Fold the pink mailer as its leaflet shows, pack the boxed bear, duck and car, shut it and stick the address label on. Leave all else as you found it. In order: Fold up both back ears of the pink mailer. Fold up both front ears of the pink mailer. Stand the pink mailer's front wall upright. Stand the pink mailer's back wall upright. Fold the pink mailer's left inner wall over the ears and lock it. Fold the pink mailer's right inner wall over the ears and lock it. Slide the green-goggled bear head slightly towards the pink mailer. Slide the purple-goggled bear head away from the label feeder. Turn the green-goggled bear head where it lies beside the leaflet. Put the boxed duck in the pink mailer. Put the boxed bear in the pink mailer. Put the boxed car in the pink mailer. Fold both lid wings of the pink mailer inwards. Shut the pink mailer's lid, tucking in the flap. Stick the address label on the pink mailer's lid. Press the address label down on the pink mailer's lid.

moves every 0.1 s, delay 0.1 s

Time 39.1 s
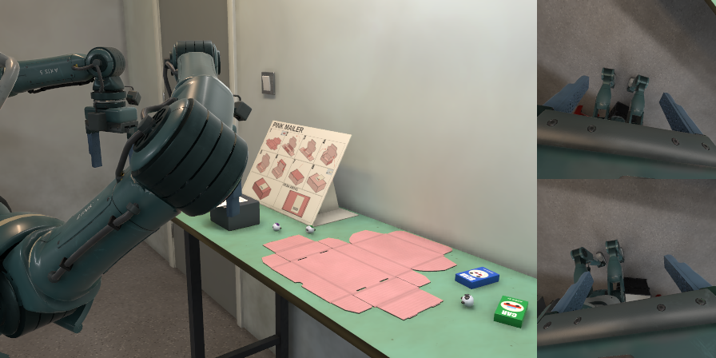C514 R475553429499600500584500446110e484517358 L420553499500600500583500445110e346511504

hold
R500498500 L500498500
R500493500e500493500 L500493500e500493500
R500485500e500485500 L500485500e500485500
R500478500e500479500 L500478500e500479500
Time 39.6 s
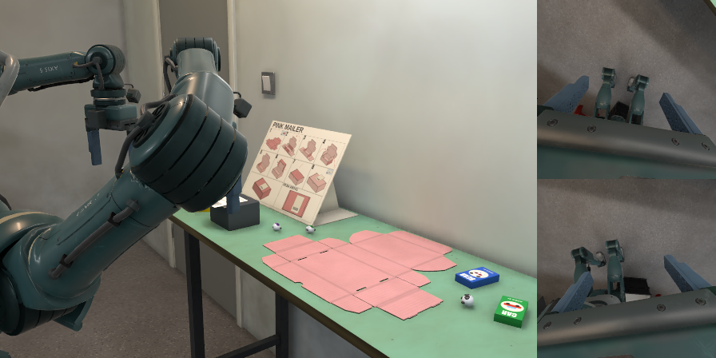C514 R475549429499600500584500446110e483514358 L420550499500600500583500445110e346508504

R500474500e499477501 L500474500e501477499
R500475500e499477501 L500474500e501477499
R500477500e499477500 L500477500e500478500
R500480500e500479500 L500480500e500479500
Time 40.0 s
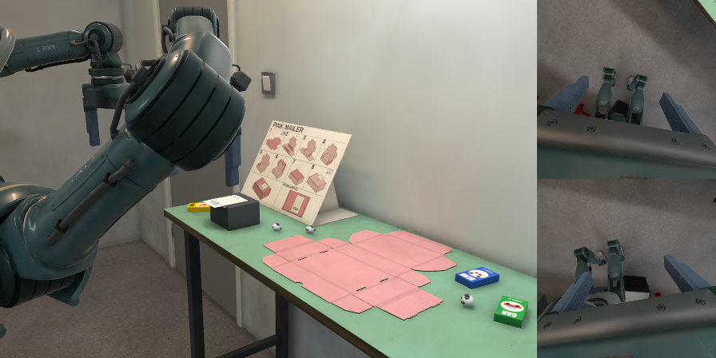C514 R475539429499600500584500446110e483504358 L420539499500600500583500445110e346499503

R500480500e500480500 L500481500e500479500
R500480500e500479500 L500480500e500479500
R500479500e500479500 L500479500e500479500
R500479500e500479500 L500479500e500479500
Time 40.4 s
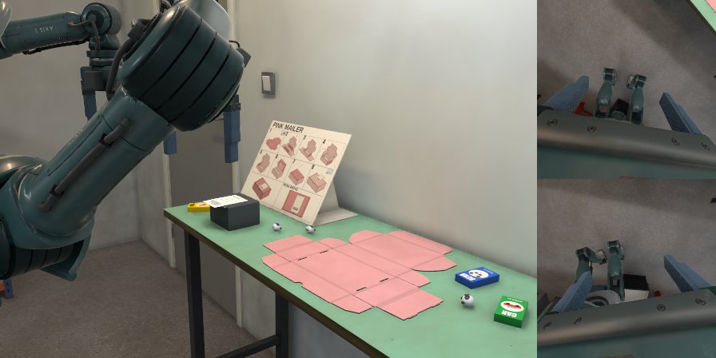C514 R475530429499600500584500446110e483495358 L420531499500600500583500445110e346490503

R500479500e500479500 L500479500e500480500
R500480500e500479500 L500480500e500480501
R500483500e501481500 L500483500e499480501
R500488500e502484499 L500488500e499482502
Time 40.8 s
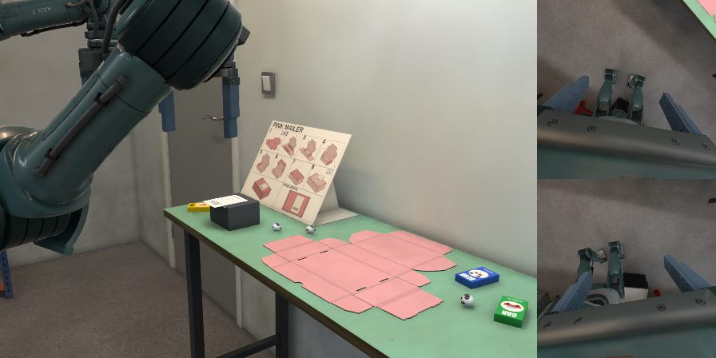C514 R475522429499600500584500446110e483487358 L420522499500600500583500445110e346481503

hold
hold
hold
hold
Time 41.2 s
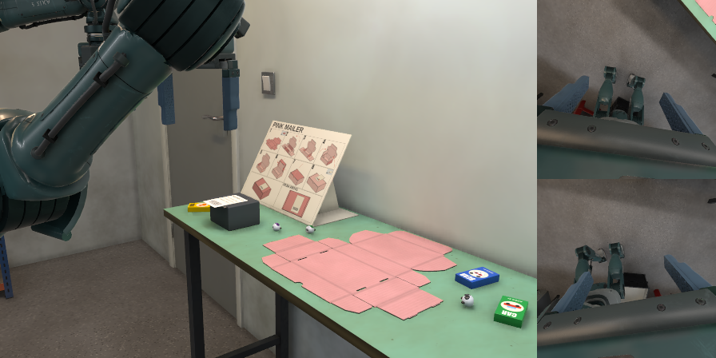C514 R475521429499600500584500446110e484485357 L420521499500600500583500445110e346479504

hold
B501500499
B506498496
B516495490
B527492482
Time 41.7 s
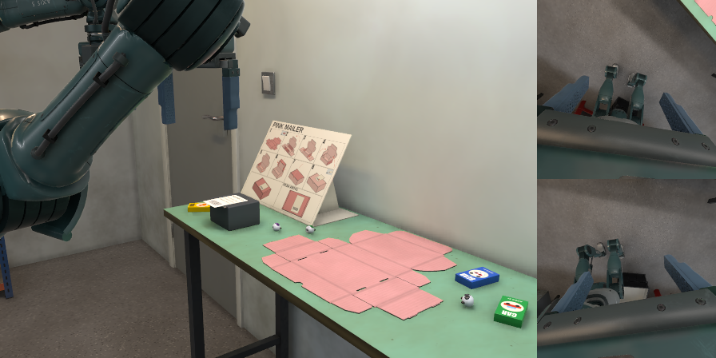C514 R476520429500600500584500445110e485485358 L422521500500600500583500444110e349479506

B538489475
B547486469
B554483464
B559481460
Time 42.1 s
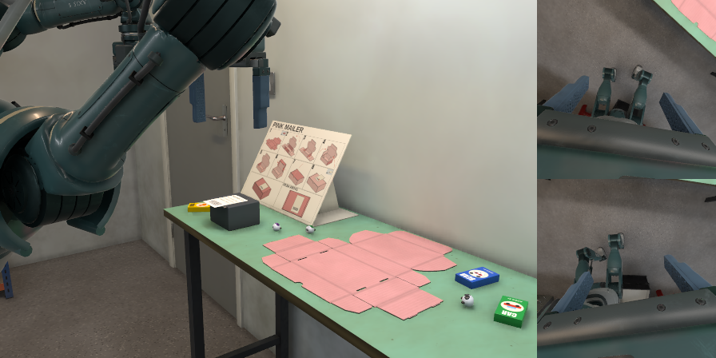C514 R491521433500600500579500439110e496485361 L442521507500600500578500438110e373479520

B562480458
B565479456
B565479456
B563480457
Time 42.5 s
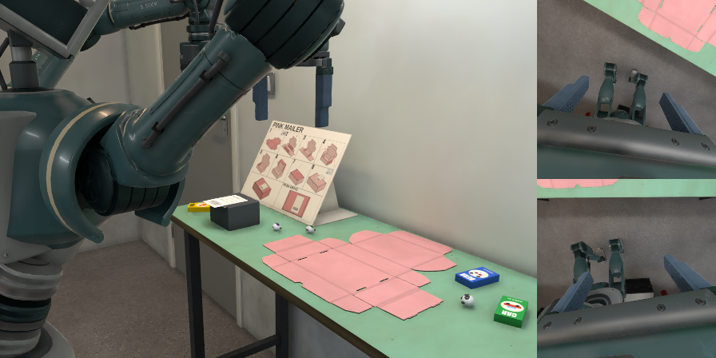C514 R515521435499600500571500429110e511485363 L477521515500600500570500429110e410479537

B559481460
B554482463
B547485469
B538488474
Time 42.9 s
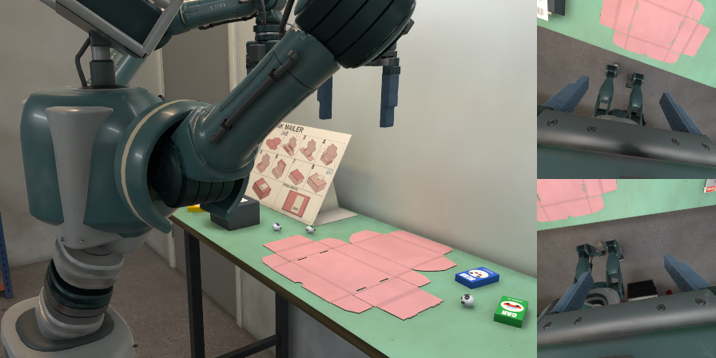C514 R538521434499600500562500422110e525485363 L509521518500600500561500421110e443479547

B529492480
B518495487
B508498495
hold
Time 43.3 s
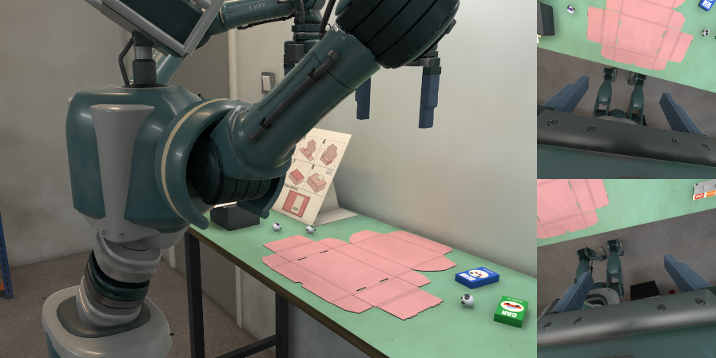C514 R548521433499600500558501419110e530485363 L523521518500600500557500418110e456479550

hold
hold
hold
hold
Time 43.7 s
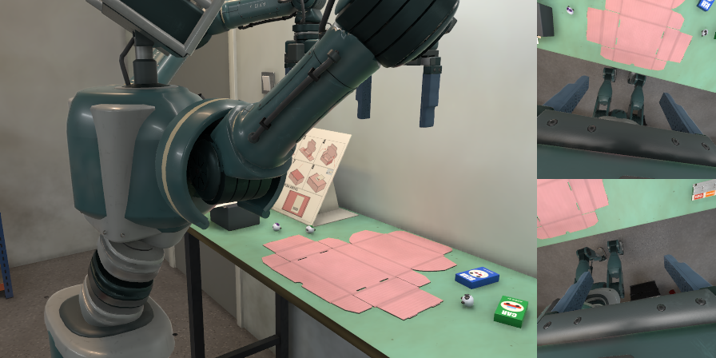C514 R548521433499600500558500419110e530485363 L523521518500600500557500418110e455479550

hold
hold
L500500499
L501501498498498500500
L502501495496496499500
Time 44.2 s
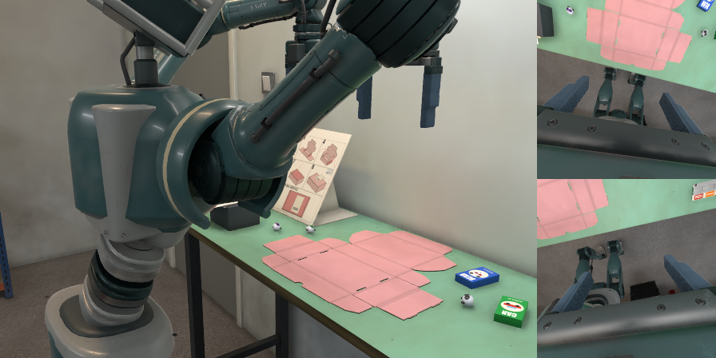C514 R548521433499600500558500419110e530485363 L523521518500600499558499419110e456479550

L504501493495494498500
L505502489493491498500
L506502486491489498500
L507501484489487498500
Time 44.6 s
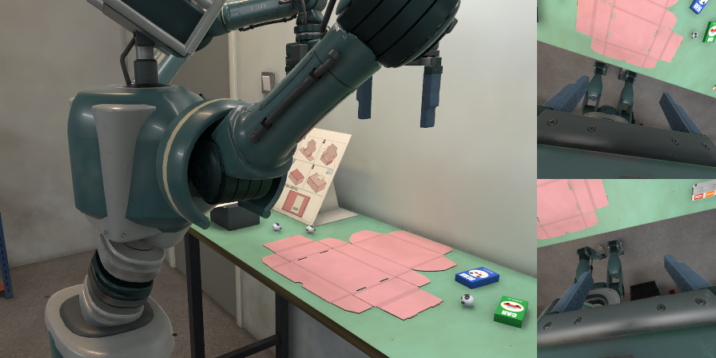C514 R548521433499600500558500419110e530485363 L525522514504599490567490427110e456480551

L508500482487485499500e499501502
L509499479485482499500
L510498477483479500500
L511496477480477502500
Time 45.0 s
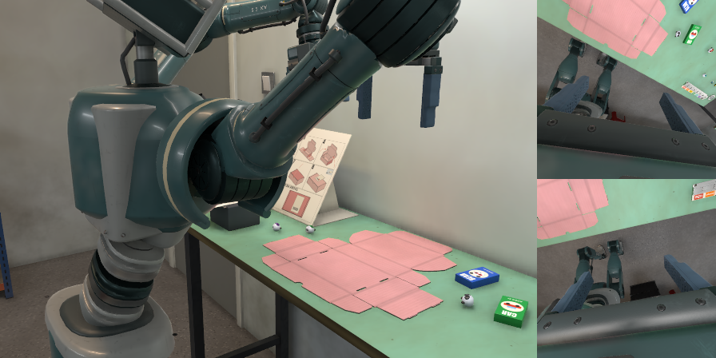C514 R548521433499600500558500419110e530484363 L529522505511595471583476450110e455481552

L513492476478475503500
L515489475476474505500e498504505
L516486475474472507500
L517483477472470510500
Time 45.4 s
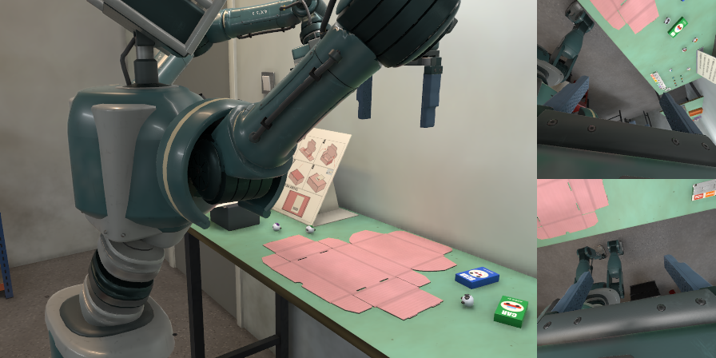C514 R548521433499600500558500419110e530485363 L535517495521582446596472494110e455483554

L518480480469469513500
L520476483467469516500
L522474487465468518500
L524472492463468521500
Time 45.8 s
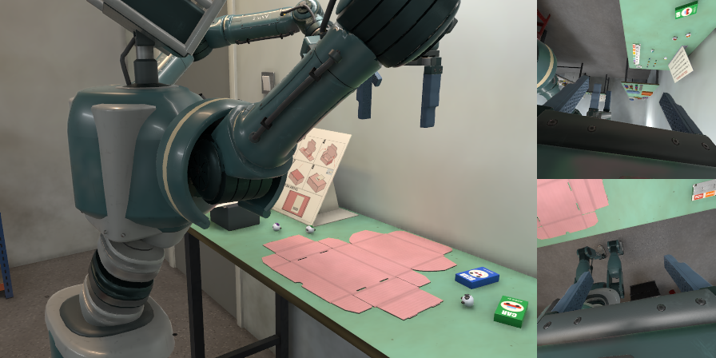C514 R548521433499600500558500419110e530485363 L544508488536556426589502545110e455486557

L525471498461469524500
L527470505458470526500
L529471511455470527500
L530474519453471529500
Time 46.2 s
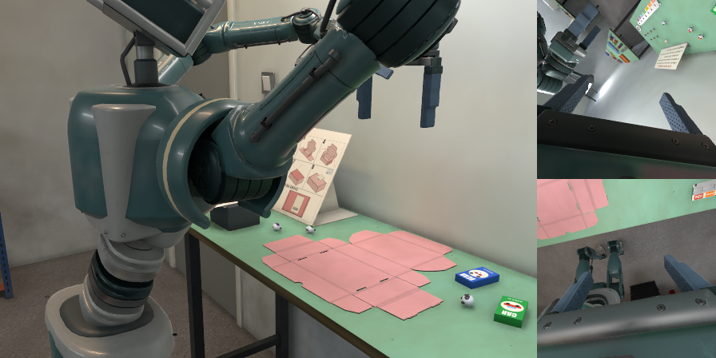C514 R548521433499600500558500419110e530485363 L555495489557525422552563558110e454489560

L532478526450472530500
L533484533447471530500
L533494539447471529500
L530505543448471527500
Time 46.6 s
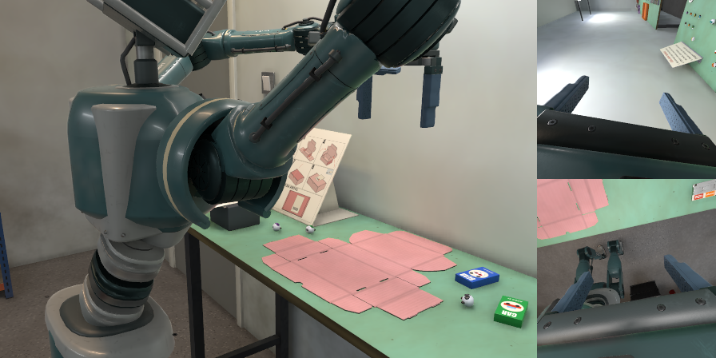C514 R548521433499600500558500419110e530485363 L568489502581501442501600503110e453493563

L526516542453472524500e504514506
L520527540459473522500
L514534536465474520500
L507542534470473520500
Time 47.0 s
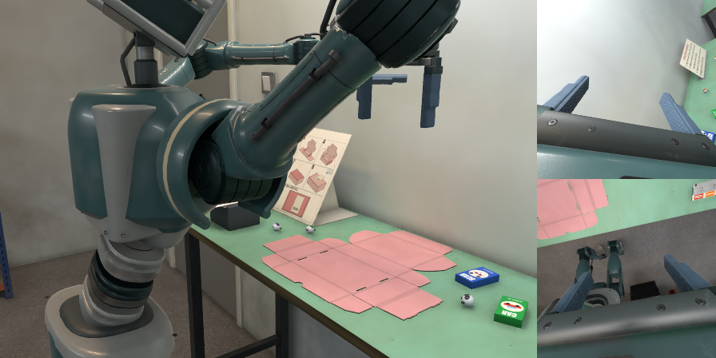C514 R548521433499600500558500419110e530485363 L576499519597504478484578440110e455498565

L501549532474473520500
L494552532478474520500e505511503
L487555533480474521500e504513504
L480557536482473521500e502513505
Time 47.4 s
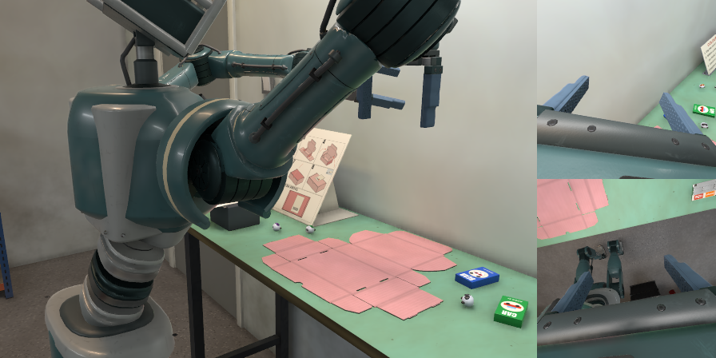C514 R548521433499600500558500419110e530484363 L574520533595529510494548413110e457503566

L474559538483473522500e501516506
L468558539483473524500e499517507
L462558538483474525500e497518508
L457556536483474525500e495519509
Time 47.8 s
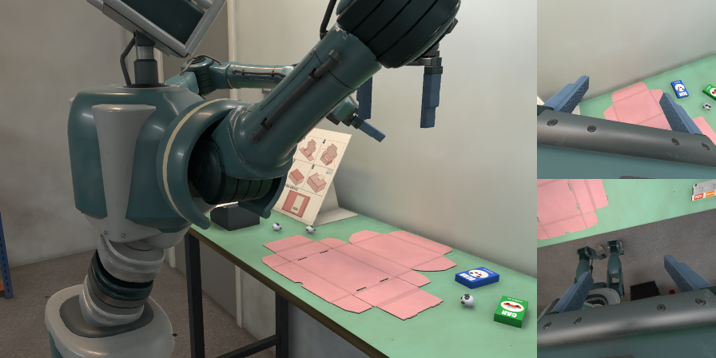C514 R548521433499600500558500419110e530485363 L561544548571563531518526405110e456510569

L453553533483476526500e492520510
L451549528483479525500e492521509
L452543523483481524500e490520509
L455535516485484522500e489517508
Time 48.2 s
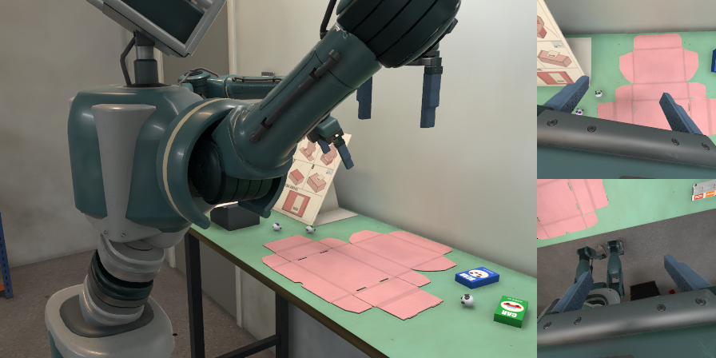C514 R548521433499600500558500419110e530485363 L540565560534590528541512410110e452519573

L459528512486487519500e489515507
L463522508487489517500e489513506
L469517505489491514500e493511504
L475513503491493512500e495511503
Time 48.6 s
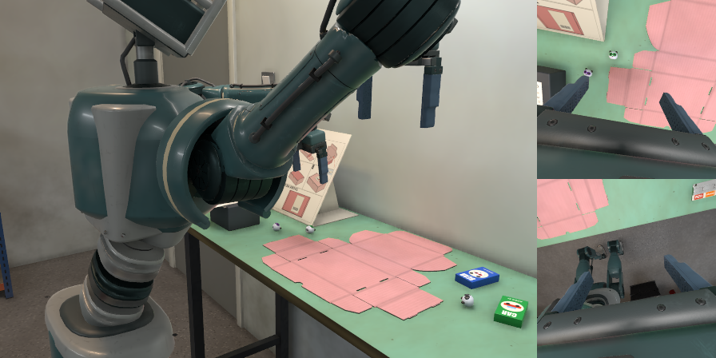C514 R548521433499600500558500419110e530485363 L525575563507599513554507416110e448524576

L481509502493495509500
L486506501495497506500
L492503501497498503500
hold
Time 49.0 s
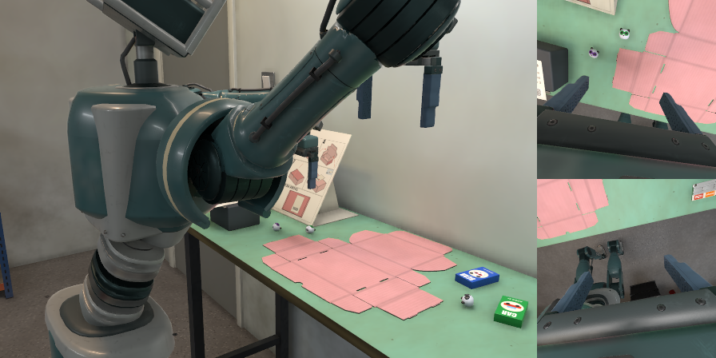C514 R548521433499600500558500419110e530484363 L518578564497600505558505418110e446527577

hold
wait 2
R499501501501501501500
R498502504503502502500
R497503506505503503500
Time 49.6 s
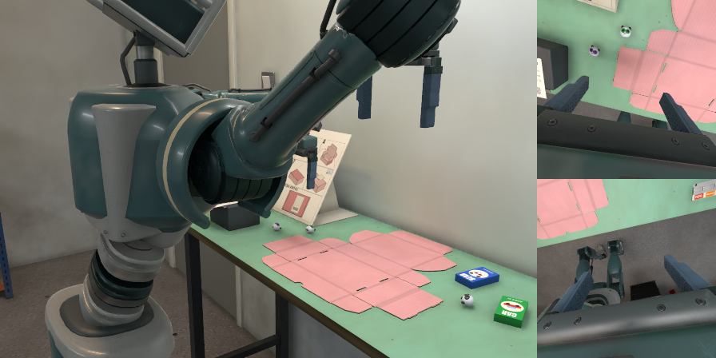C514 R547521433498600501557502418110e530485363 L518578564497600504558505419110e446527577

R496504509507504505500e498502497
R494504512509506507500e497502496
R492504515511508509500e498504495
R491504518513510511500e500507494
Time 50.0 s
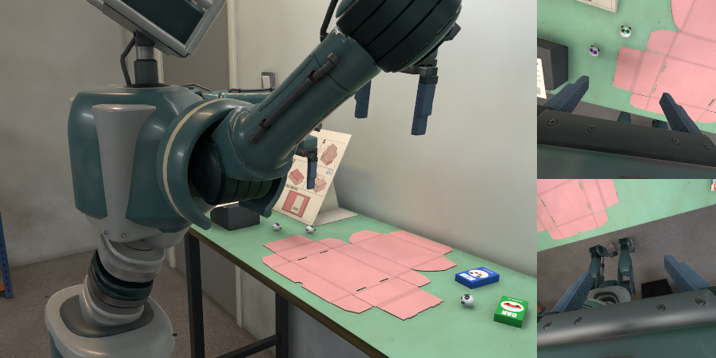C514 R545522438490599512551515415110e529486361 L518578564497600504558505419110e446527577

R491502521515512513500e499508493
R491499524517515515500e499508492
R492496526518517518500e499510491
R493492527519519521500e499511491
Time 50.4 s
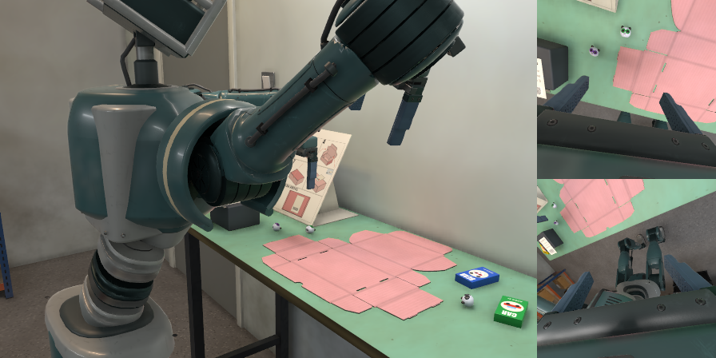C514 R541523447475590536528542414110e529490358 L518578564497600504558505419110e446527577

R497488529520521523500e500513491
R501483529520523526500e500513490 L500500500
R507479528520525529500e500514490
R514476526520528533500e500516490
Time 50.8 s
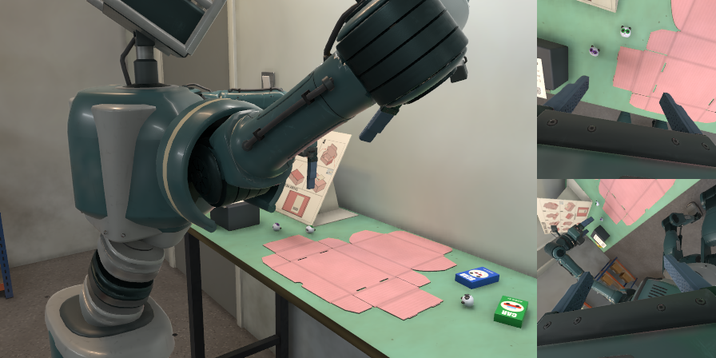C514 R540517459463564567481566427110e529495354 L518578564497600504558505419110e446527577

R523475522520529536500e500517490
R533475517520530539500e500518491
R543478512519531543500e501519491
R551486506518532546500e502520492
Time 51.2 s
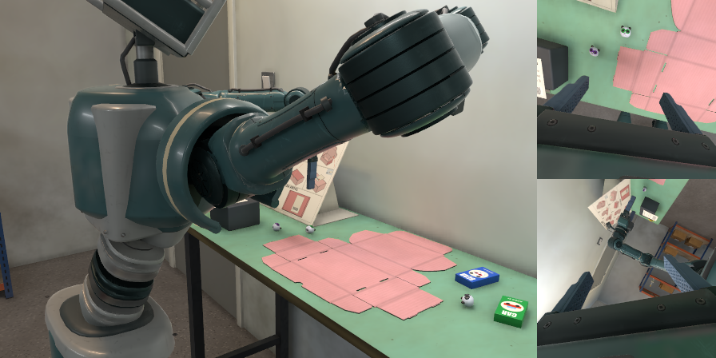C514 R551507468474524594423553465110e529502350 L518578564497600504558505419110e446527577

R557496499517532549500e502520492
R562509492516532551500e502521493
R564524486514532553500
R562541482512532556500
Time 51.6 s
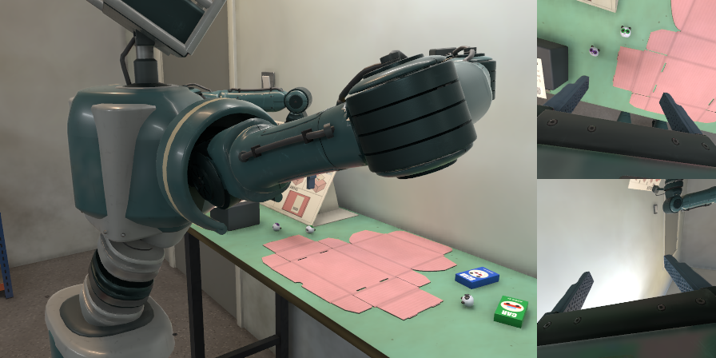C514 R575507468513498599402486513110e530510348 L518578564497600504558505419110e446527577

R554558478510531558500
R542574476508531558500
R529585475506531559500e507526499
R514589477506530559500e508527500
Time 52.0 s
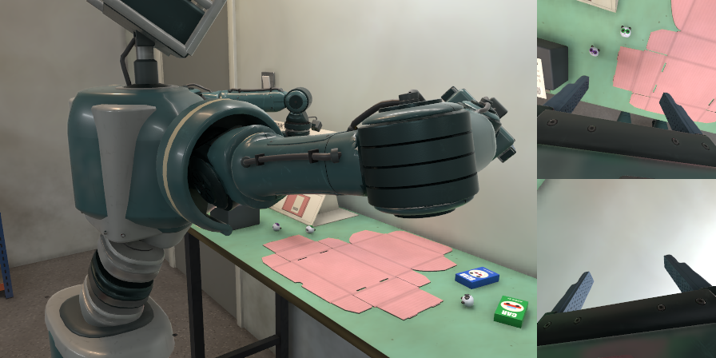C514 R596533459551517584459419541110e533520347 L518578564497600504558505419110e446527577

R501583484508528559500e512531503
R496566497512527556500
R497542513515525549500e525540518
R499531521514525546500e528537525
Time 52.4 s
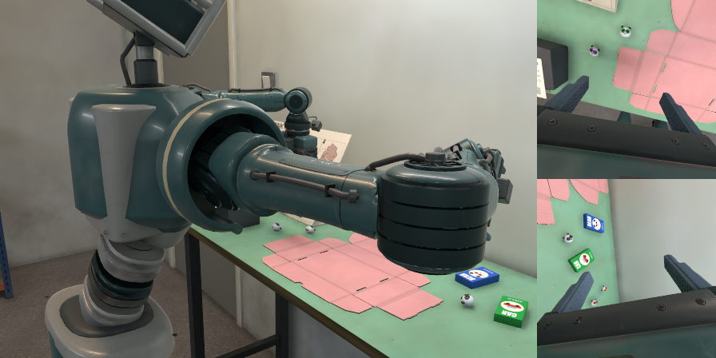C514 R596564456551553568548417529110e539534351 L518578564497600504558505419110e446527577

R498527525511524543500e529528530
R494529526507524542500e529522534
R490528526503523538500e527515535
R486525525499522534500e525508536
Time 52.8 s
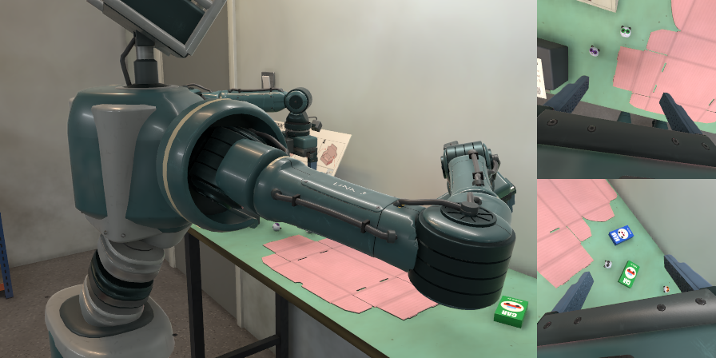C514 R594576466533573560592462496110e551544365 L518578564497600504558505419110e446527577

R484520524496521531500e523502536
R483514521493520527500e521498536
R483510518490520523500e520493538
R484506515488519520500e517491535
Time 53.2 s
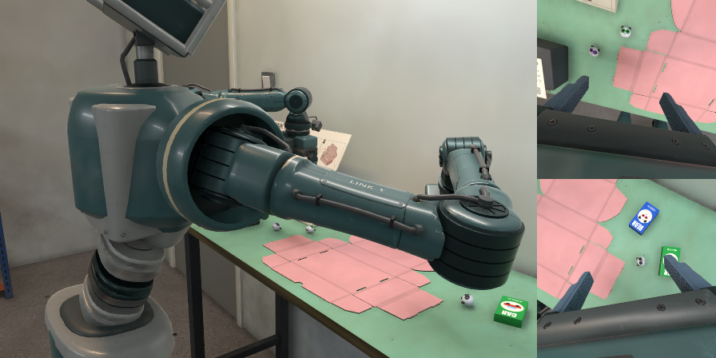C514 R587584476514588545595501469110e560543380 L518578564497600504558505419110e446527577

R486502512488519516500e515486535
R487498509487518512500e512485532
R489496507487516509500e510483531
R491494505487516507500e507485526
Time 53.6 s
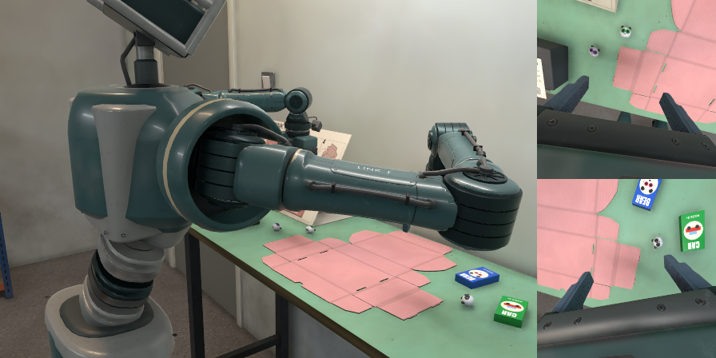C514 R581584480504597525582511444110e565537394 L518578564497600504558505419110e446527577

R493493502488515504500e505484524 Le499498500
R494492501489513503500e504485520
R496492500490511502500e503486518
R497492500491510500500e501487515
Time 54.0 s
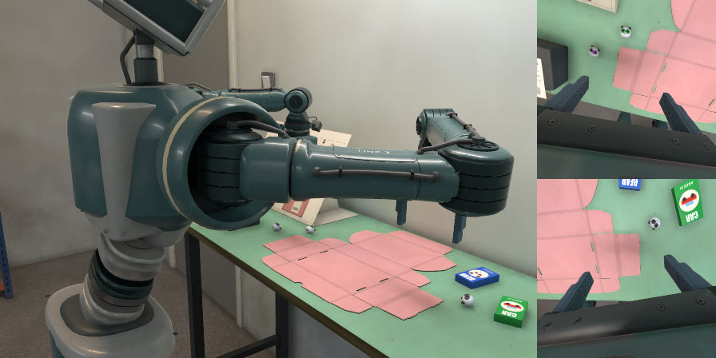C514 R578581481502600507568504427110e566531403 L518578564497600504558505419110e446527577

R498493499493508499500e501489513
R498495499495506500500e500491508
R499496500497505500500e500494505
R500498500498503500500
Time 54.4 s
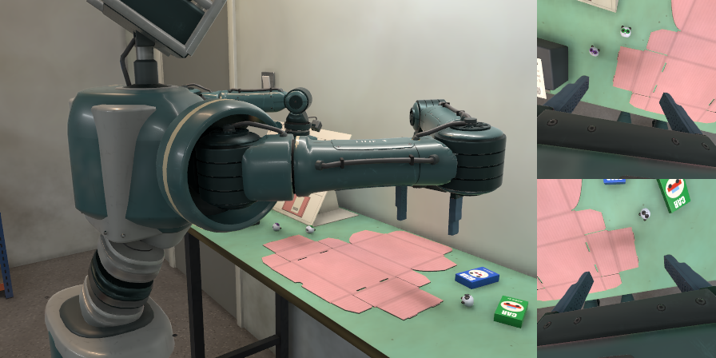C514 R578578480503600497559496420110e566527407 L518578564497600504558505419110e446527577

R500499500
hold
hold
R506515506500500500460 L508515503500500500460
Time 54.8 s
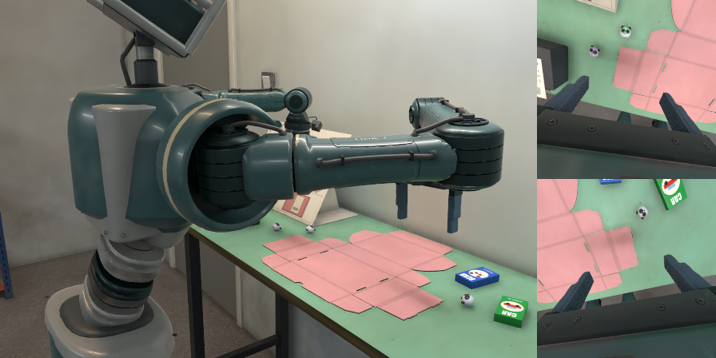C514 R578578480503600496558495418110e566527408 L518578564497600504558505419110e446527577

R512531513500500499460 L517531507500500500460
R519550521500499500460 L527549510500500501460
R523558524500499500460 L532557512500500500460
R521554522500500500460 L529554511500500500460
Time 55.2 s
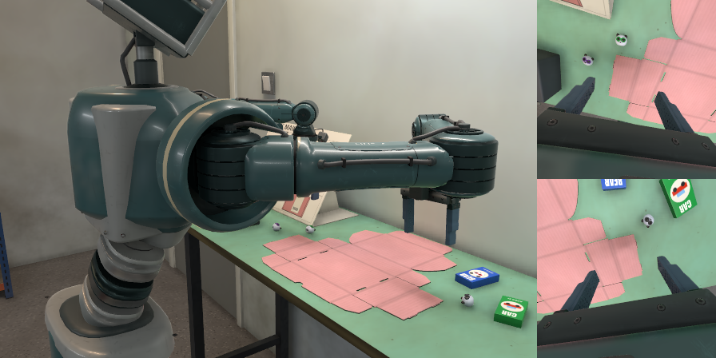C514 R583593487502600496558495419082e566535417 L526593567496600504558505419084e455535573

R516540517500500499460e496516526 L522541509500500500460e522517486
R509521509500500499460 L512521505501500499460
R504507503501500499460 L504507501501500499460
R501500500501500499460 L500500500500500499460
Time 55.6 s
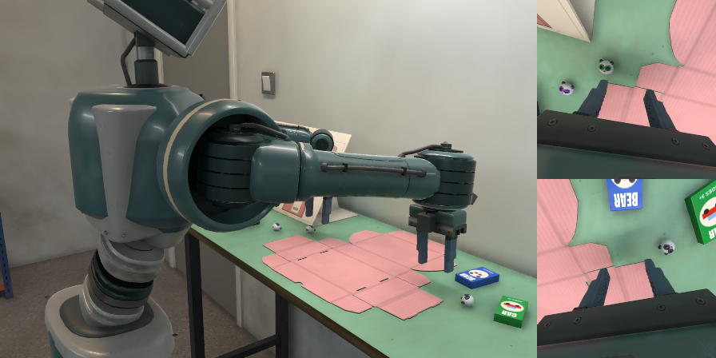C514 R589607493503600495558494419046e564540424 L534607570496600504558506419048e461540569

R500499500500500500460 L500499500500500500460
R500500501500500500467 L500500500500500500466
L500500500
hold
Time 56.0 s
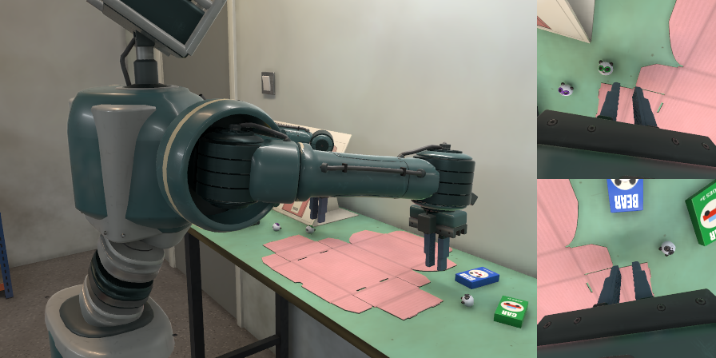C514 R589607493503600496558495419010e564540424 L534607570496600504558506419012e461540570

hold
hold
R500518504 L502518502
R500535507 L503535503
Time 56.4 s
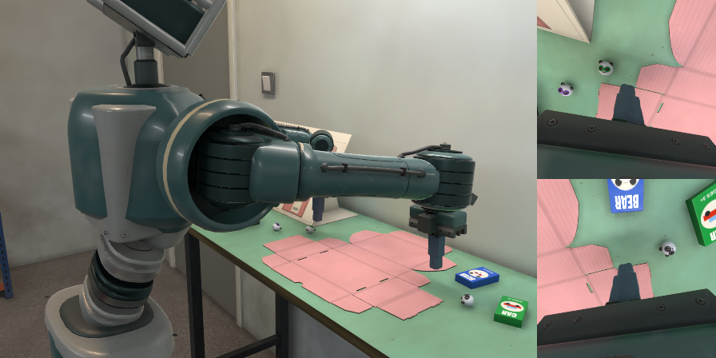C514 R589607493503600496558495419000e564541425 L534607570497600504558505419000e462541569

R499535506 L502535502
R500520503 L502520501
R499513501 L501513499
R500512500 L501512499
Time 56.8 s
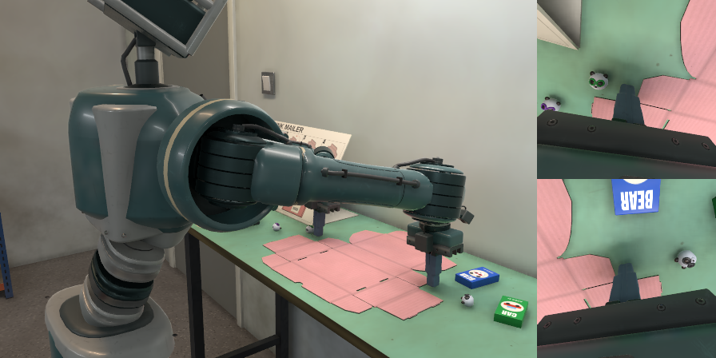C514 R588619495503600496558495419000e562547428 L535619571496600504558505419000e464547567

R500508500 L500508500
hold
hold
R497504506 L503504495
